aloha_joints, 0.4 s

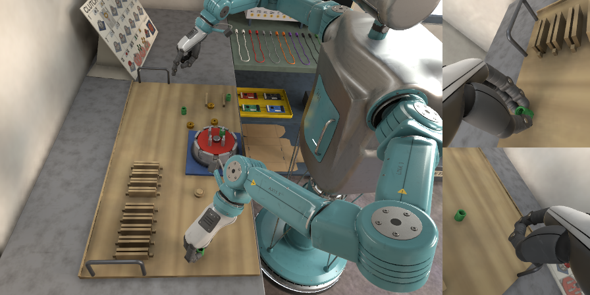R joints 93 65 -82 110 75 -58 23, 537 -270 969, 0 1 -100, 90 43 0, 0, tips 33 78 95, 29 110 122, 5 40 64. L joints 112 62 -122 119 48 -80 112, 491 361 889, 0 0 -100, -70 -71 0, 10, tips 15 -32 124, 24 -56 125, 7 -59 125. Torso joints 265. Base. Camera 508 676 1552, -8 -69 -72, -100 4 8
[1.955, 1.090, -2.125, 2.082, 0.841, -1.400, 1.946, 0.10, 0.015, -0.032, 0.124, 0.024, -0.056, 0.125, 0.007, -0.059, 0.125, 1.625, 1.139, -1.437, 1.914, 1.311, -1.009, 0.395, 0.00, 0.033, 0.078, 0.095, 0.029, 0.110, 0.122, 0.005, 0.040, 0.064, 0.265, 0.000, 0.000, 0.000]

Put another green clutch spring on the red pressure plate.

[1.962, 1.090, -2.119, 2.084, 0.850, -1.407, 1.940, 0.00, 0.016, -0.038, 0.123, 0.023, -0.053, 0.124, 0.007, -0.056, 0.124, 1.625, 1.139, -1.437, 1.914, 1.311, -1.009, 0.395, 0.00, 0.033, 0.079, 0.095, 0.029, 0.109, 0.122, 0.005, 0.040, 0.064, 0.265, 0.000, 0.000, 0.000]
